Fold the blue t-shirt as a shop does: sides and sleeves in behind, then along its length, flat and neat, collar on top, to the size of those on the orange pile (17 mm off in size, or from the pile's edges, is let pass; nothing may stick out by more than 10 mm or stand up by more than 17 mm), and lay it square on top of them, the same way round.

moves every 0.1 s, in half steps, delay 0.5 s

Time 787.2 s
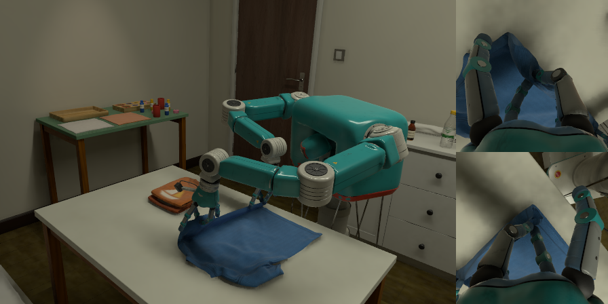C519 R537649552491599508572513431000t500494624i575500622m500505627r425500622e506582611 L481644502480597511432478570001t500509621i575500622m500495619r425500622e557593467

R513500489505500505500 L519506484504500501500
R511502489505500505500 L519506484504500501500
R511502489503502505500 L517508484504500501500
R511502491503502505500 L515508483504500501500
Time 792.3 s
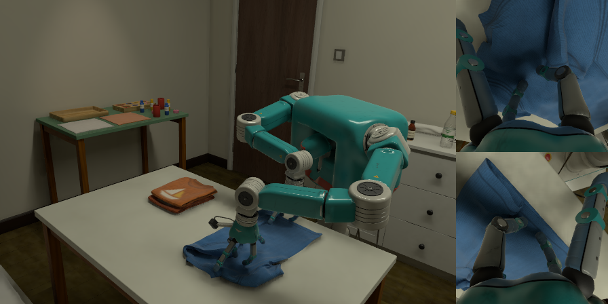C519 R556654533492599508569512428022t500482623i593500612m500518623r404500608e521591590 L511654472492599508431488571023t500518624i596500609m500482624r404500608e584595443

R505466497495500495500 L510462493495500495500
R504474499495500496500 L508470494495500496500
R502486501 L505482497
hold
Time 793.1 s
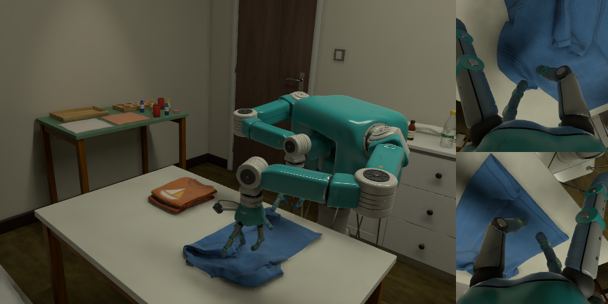C519 R557641531499600500569501428022t500482623i593500612m500518623r404500608e518587593 L516640467499600500431499572023t500518624i596500609m500482624r404500608e584587441

R498498506t500497500m500504500 L503498503t500508500m500493500
R492496512500504500500 L506496508500502500500t500511500m500490500
R485496523500508500500t500497500 L509496513500506500500
R481494532501510498500 L512496518500508500500
R472492540500512500500 L516496523500508500500
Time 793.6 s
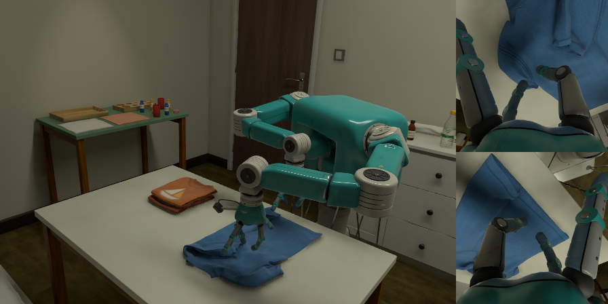C519 R557641531499600500569501428022t500482623i593500612m500518623r404500608e517586593 L516639467499600500431499572023t500518624i596500609m500482624r404500608e584587441

R468492547500514500500e468492547 L519496530500510500500
R463492552500518500500 L519496534500512500500
R460492555500520500500 L519496536500514500500
R457492557501520498500 L520496541500514500500
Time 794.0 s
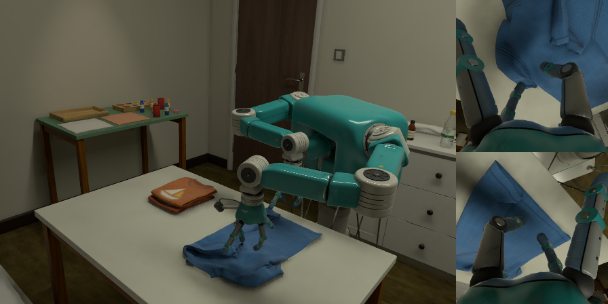C519 R555640534499600500567501426028t500479623i593500612m500521623r404500608e515586595 L517639469499600500432499573039t500527624i596500609m500474624r404500608e585586441

R456492554501520498500 L520498541501514498500
R456492552502520501500 L520498541501514498500
R457492550502520501500 L519496543500514500500
R456494548500520500500 L519496543500514500500
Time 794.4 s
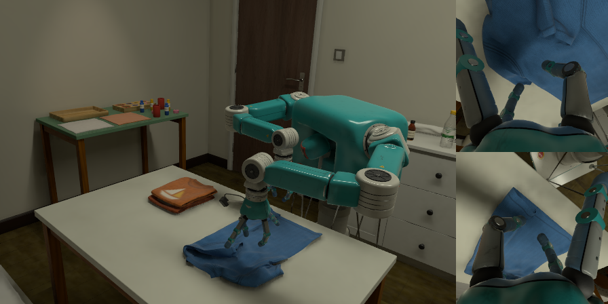C519 R548639544500600500559500419029t500478623i593500612m500522623r404500608e509585606 L520639475499600500438499578043t500528624i596500609m500472624r404500608e585587441

R454494545500520500500 L519496545500514500500
R455494543500520500500 L519496545500514500500
R455496541500520500500 L517496544500514500500
R456496538500520500500 L516498546500514500500
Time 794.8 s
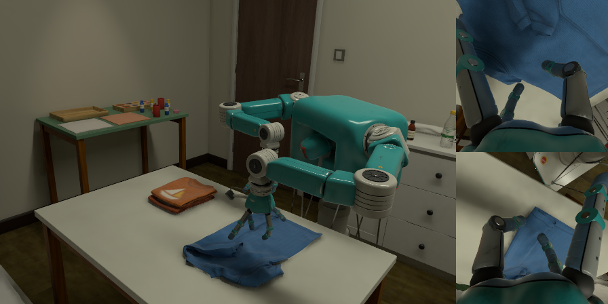C519 R539638554500600500547500412029t500478623i593500612m500522623r404500608e503585620 L524639482500600500446500584043t500528624i596500609m500472624r404500608e584587442

R457496536500520500500 L517498544500514500500
R454496533502520501500 L519498545500514500500
R454498533502520501500 L518498547500514500500
R454498531500520500500 L513498549500514500500
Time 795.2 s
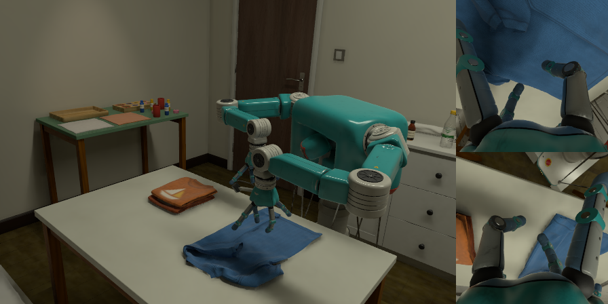C519 R527637566500600500531500405029t500478623i593500612m500522623r404500608e500585634 L528639493500600500456500590043t500528624i596500609m500472624r404500608e581588443

R455498529500520500500 L511498551500514500500
R455498527499520502500 L510498553502514501500
R456498525499520502500 L508498552502514501500
R454498524500520500500 L507500556500514500500
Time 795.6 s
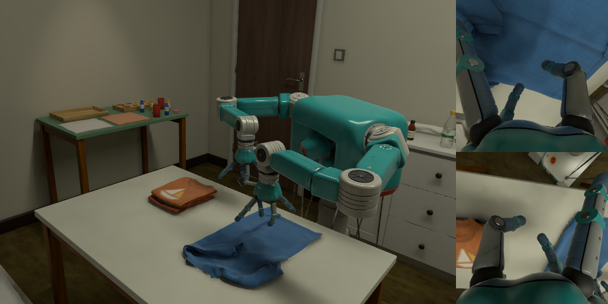C519 R518637573500600500518500402029t500478623i593500612m500522623r404500608e499584645 L531639502500600500465500594043t500528624i596500609m500472624r404500608e577589446

R454500524500520500500 L505500557500514500500
R454500523500520500500 L503500557501514498500
R455498521499520502500 L502500559500514500500
R455500519499520502500 L502500561500512500500
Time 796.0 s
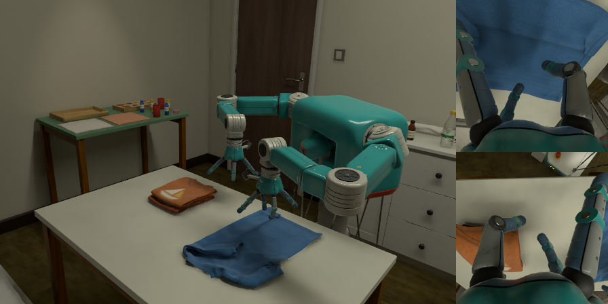C519 R506637580500600500500500400029t500478623i593500612m500522623r404500608e500584653 L534639514500600500477500597043t500529624i596500609m500472624r404500608e571591451

R453502518500520500500 L499502562500512500500
R456500515500520500500 L498502560500514500500
R459500512502518501500 L498502558500514500500
R464500509501516502500 L498500551500512500500
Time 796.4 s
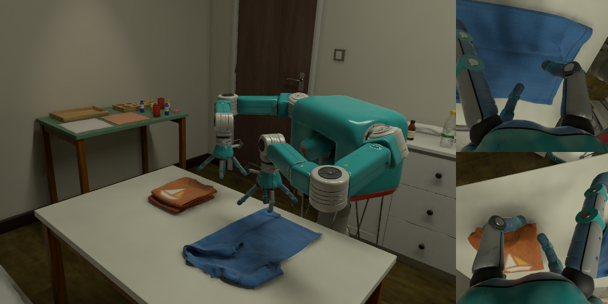C519 R496638585501600500485500401029t500478623i593500612m500522623r404500608e501584658 L535640526500600500488500599043t500529624i596500609m500472624r404500608e563593459

R469500508499514502500 L498500545502510501500
R474500505500510500500 L500500535502506501500
R482500503500508500500 L501498527500506500500
R491498502 L500498516
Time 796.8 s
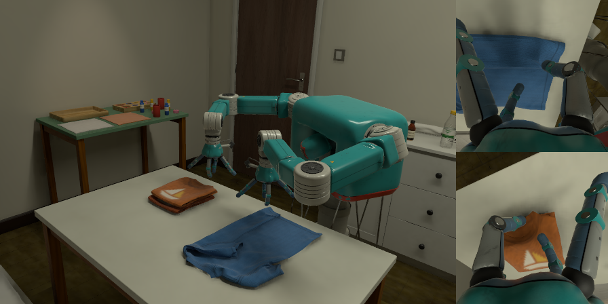C519 R485638589501600500470500405029t500478623i593500612m500522623r404500608e502584660 L535641540501600500498500600043t500529624i596500609m500472624r404500608e555594470

hold
R500496500
hold
hold
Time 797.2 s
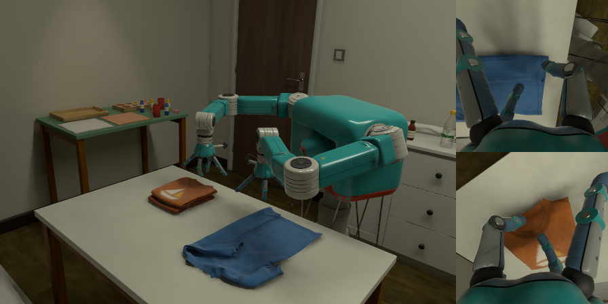C519 R478639590501600500460501408029t500478623i593500612m500522623r404500608e501584660 L535641550501600500505500600043t500529624i596500609m500472624r404500608e550594479

B500500502
B500500509
B500500521
R502498499 B500501532
B500502541
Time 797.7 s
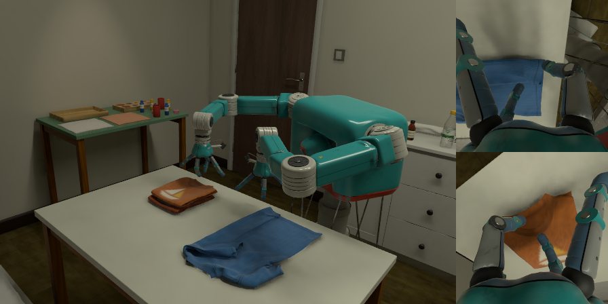C519 R476639591501600500458500409029t500478623i593500612m500522623r404500608e501584659 L534641552501600500507500600043t500529624i596500609m500472624r404500608e550594481

R501498498 B500503550
L501498498 B500505557
B500506563
B500509568
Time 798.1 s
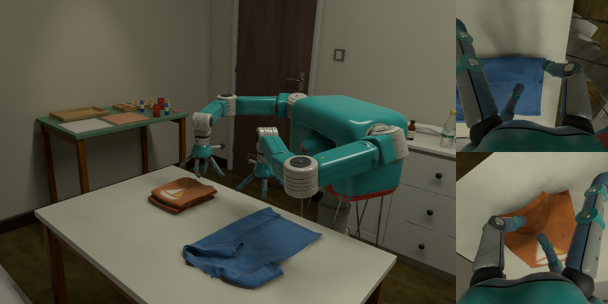C519 R476639587501600500461500408029t500478623i593500612m500522623r404500608e499584657 L535641550501600500504500600043t500529624i596500609m500472624r404500608e552594480

R501498498 B500511571
L501498498 B499514572
B498517571
R501496502 B498520571
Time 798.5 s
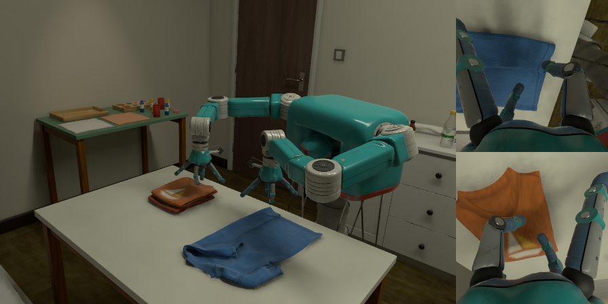C519 R476639569501600500475500403029t500478623i593500612m500522623r404500608e488584641 L540641541501600500489500599043t500529624i596500609m500472624r404500608e567594474

B498523569
B497526566
B497529562
R501498502 B498531561
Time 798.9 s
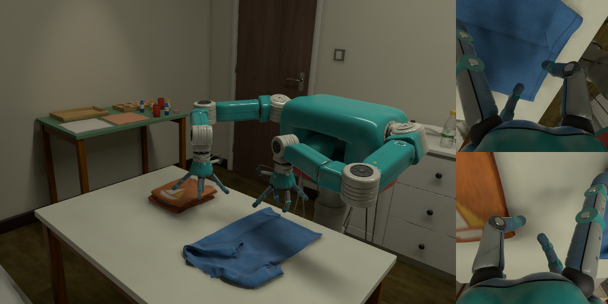C519 R479639543501600500494500400029t500478623i593500612m500522623r404500608e476584613 L547641529501600500470500595043t500529624i596500609m500472624r404500608e590594468

B499534557
B501536548
B502538539
B503540524
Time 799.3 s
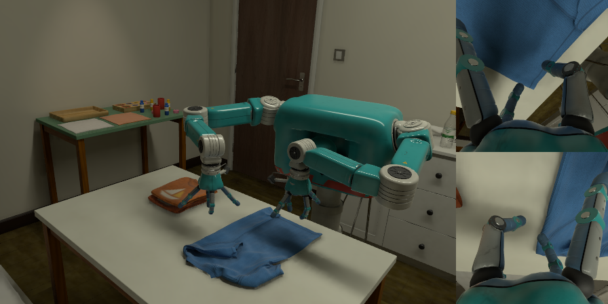C519 R490639514500600501519500402029t500478623i593500612m500522623r404500608e470584585 L559641516500600501448500585043t500529624i596500609m500472624r404500608e613594468

R498496506 B504540520
hold
hold
hold
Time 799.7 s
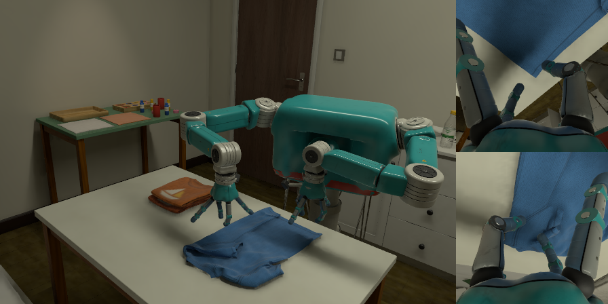C519 R501639497500600500535500406029t500478623i593500612m500522623r404500608e470584563 L569641511500600501434500575043t500529624i596500609m500472624r404500608e630594471

hold
hold
R499498502
hold
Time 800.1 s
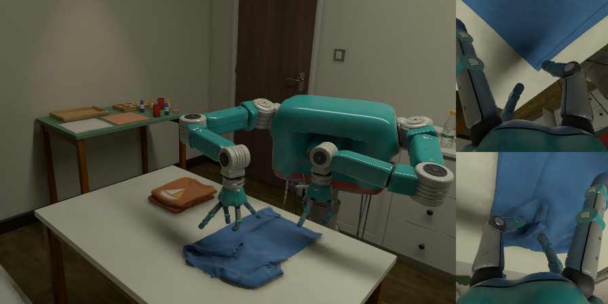C519 R506639491500600501540500408029t500478623i593500612m500522623r404500608e470584556 L573641509500600501430500571043t500529624i596500609m500472624r404500608e636594473

hold
R498508493494502498500 L502500501 B500500500
R496518486488504497500 L502502501
R500518485485504494500 L506502502
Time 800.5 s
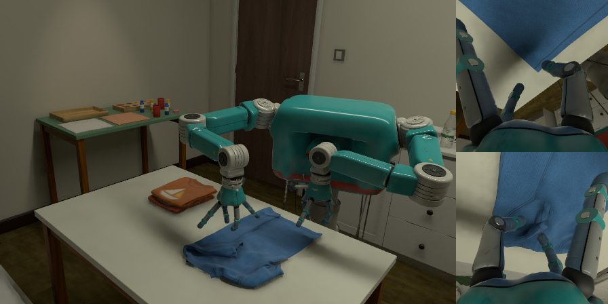C519 R505639492500600501540500408029t500478623i593500612m500522623r404500608e470584557 L572641509500600501431500572043t500529624i596500609m500472624r404500608e635594473

R487522486485506494500 L500504500
R490522491485506496500 L500504500502502501500
R500516494485504496500 L505504504501500502500
R503514488485504494500 L508504500
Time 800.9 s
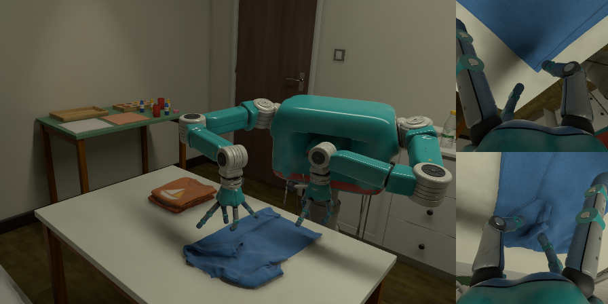C519 R504641491501600499539499408030t500478623i593500612m500522623r404500608e470585557 L573642509500600501430500572043t500529624i596500609m500472624r404500608e636594474

R499518487487504494500 L507506498
R501518490488502497500 L507508498
R504516495490500497500 L506508500501500502500
R503514497492500498500 L506506500
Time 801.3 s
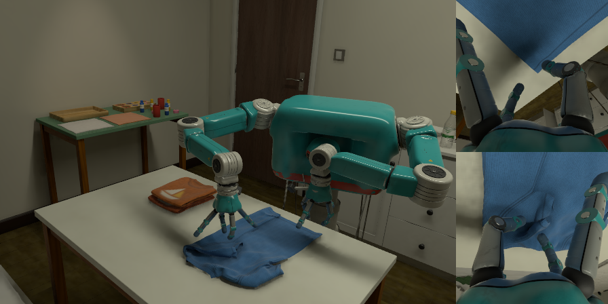C519 R503646488504599488534487407030t500478623i593500612m500522623r404500608e468589561 L573643509500600501431499573043t500529624i596500609m500472624r404500608e636595473

R503514497492502498500 L506506500
R503512497492502498500 L506508500
R503506497494502498500 L506508500
R502502492496500499500 L506506500501500502500
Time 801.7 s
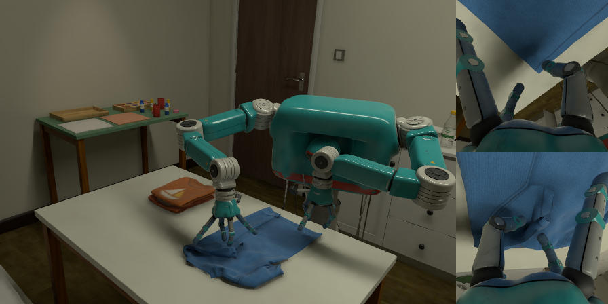C519 R502650485507597478531477408030t500478623i593500612m500522623r404500608e467592563 L574645508499600502431499572043t500529624i596500609m500472624r404500608e637596472

R503498488498500499500 L506506502
R506498485 L504506501
R507496481 L504506499
R507496481 L504506499
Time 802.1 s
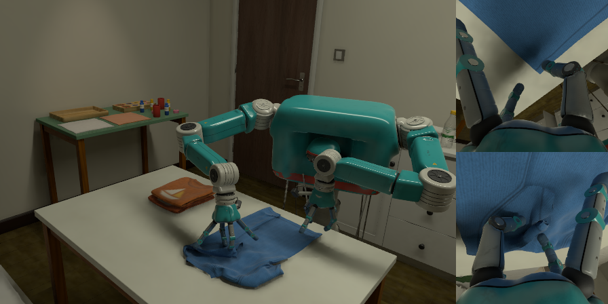C519 R503653484509596473530472409030t500478623i593500612m500522623r404500608e467595564 L575646508498600502431497572043t500529624i596500609m500472624r404500608e640598472

R507498481 L504506499
R507498481 L504504499501500502500
R507498481 L504504501
R507496483502500501500 L504502501
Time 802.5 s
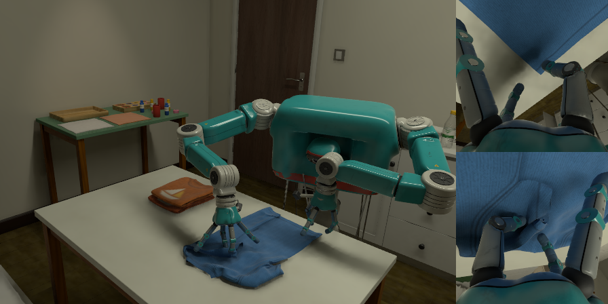C519 R504654481509595471529469409030t500478623i593500612m500522623r404500608e468596563 L576649508497600503431496572043t500529624i596500609m500472624r404500608e641599472

R507496483 L504502501
R505498483501500502500
R505498483501500502500
R507496481502500501500
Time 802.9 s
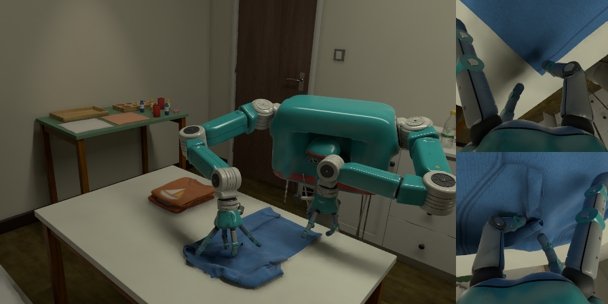C519 R505654477510595471529469409030t500478623i593500612m500522623r404500608e470597559 L577651507497600503431495572043t500529624i596500609m500472624r404500608e643600472

R507498481502500501500
R507498481504500501500
R505498483504498501500
R505496481501498502500
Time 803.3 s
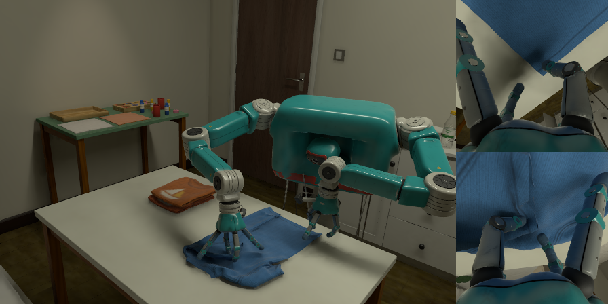C519 R507654473509596472529471409030t500478623i593500612m500522623r404500608e474597555 L577652507496600504431495572043t500529624i596500609m500472624r404500608e644601472

R505496481501498502500
R505498481504498501500
R508498479504496501500
R510494480505494504500
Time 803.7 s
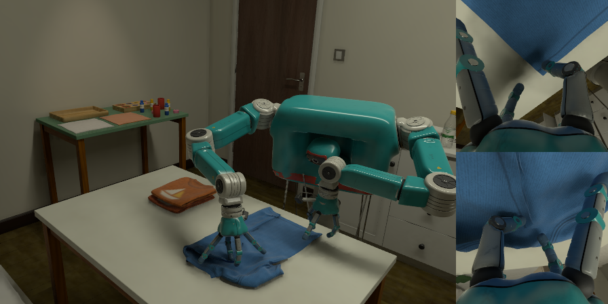C519 R508655468509596475530473408030t500478623i593500612m500522623r404500608e478597550 L577652507496600504431495572043t500529624i596500609m500472624r404500608e644601472

R511492482505492504500
R516484481507490504500
R516478480509488505500
R518474480509486505500
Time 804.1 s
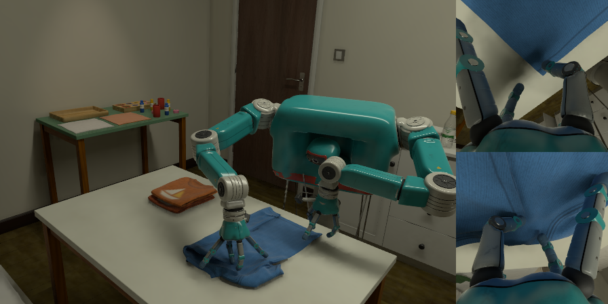C519 R509655464508597477532476408030t500478623i593500612m500522623r404500608e482596545 L577652507496600504431495572043t500529624i596500609m500472624r404500608e644601472

R519474483509486507500
R523476486509482507500
R525478490507480506500
R528480495507478506500
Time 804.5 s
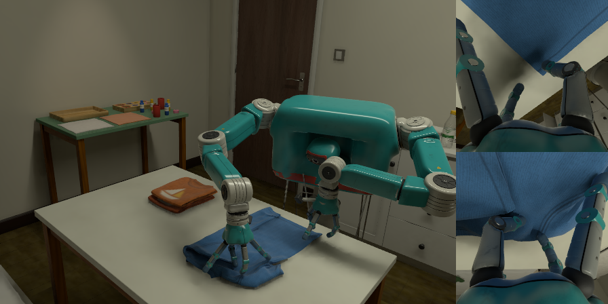C519 R512654460508598482538481409030t500478623i593500612m500522623r404500608e489595540 L577652507496600504431495572043t500529624i596500609m500472624r404500608e644601472

R531482500507478506500
R536482504507478506500
R537484508505478505500
R540484513505478504500
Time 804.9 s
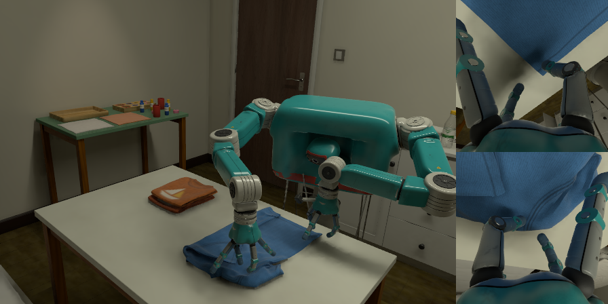C519 R516649456505599490549489414030t500478623i593500612m500522623r404500608e500591533 L577652507496600504431495572043t500529624i596500609m500472624r404500608e644601472

R539486515507480504500
R526490509505486504500
hold
hold
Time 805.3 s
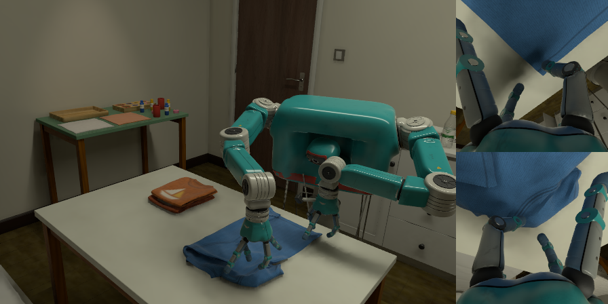C519 R523645456503600496564495423030t500478623i593500612m500522623r404500608e507588529 L577652507496600504431495572043t500529624i596500609m500472624r404500608e644601472

hold
R506502500500502500500 L501498502t500496499m500504499
R511508499499504502500 L501500504t500494498m500509497r501500501
R511512497501504502500 L499502504t500496500m500504500r500500501
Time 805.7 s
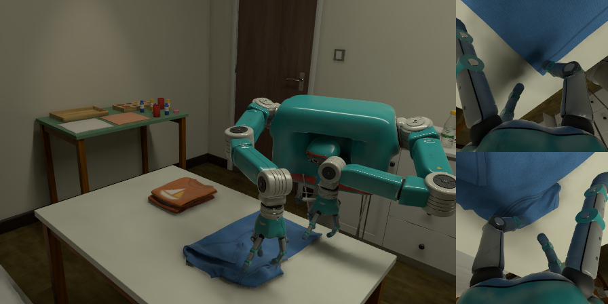C519 R531643458500600500574500433030t500478623i593500612m500522623r404500608e510587528 L577652507496600504431495572043t500529624i596500609m500472624r404500608e644601472

R511510497 L499504504t500494498i499500501m500509497r501500501
R511510499500504500500 L501504504t500500501i500500499m500498501r500500499
R509510498499504502500 L501504504
R506510500501504502500 L498504506r497500498
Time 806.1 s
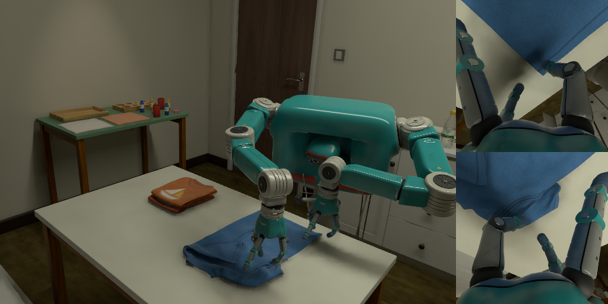C519 R531644458500600500574500433030t500478623i593500612m500522623r404500608e511587528 L577652507496600504431495572042t500528623i596500609m500472624r404500608e644601472

R507510498 L499506504i503500497m500498501r498500498
R504510499499502502500 L501506504i503500497r497500497
R504510499501502502500 L501504504r499500499
R504512501 L500504506i503500497
